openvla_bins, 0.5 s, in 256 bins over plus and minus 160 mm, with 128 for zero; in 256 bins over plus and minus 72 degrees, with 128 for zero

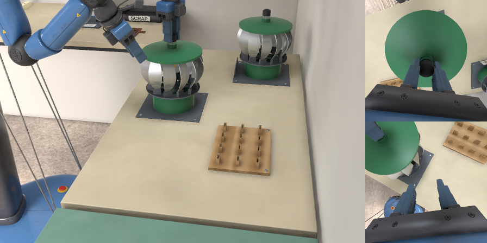R -133 -199 1340, 46 63 62, 45 44 -78, 46. L -35 -279 1485, 1 87 50, 60 -40 69, 29. Base. Camera 750, -1 -87 -50

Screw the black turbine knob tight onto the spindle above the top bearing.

128 128 128 128 128 128 125 127 128 128 129 212 176 0 128 128 128
